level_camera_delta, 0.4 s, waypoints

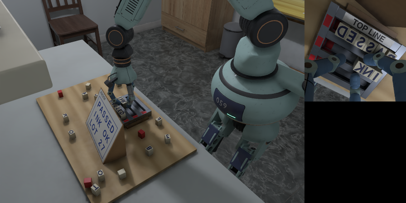R -103 572 718, 0 99 -13, -56 11 82, 33, tips 0 -25 146, 21 12 146, -22 12 147. Base. Camera 1429, 0 62 78, 100 0 0

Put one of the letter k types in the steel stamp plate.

R498479499500500500503t500500500i503502501m499500500 B500500500
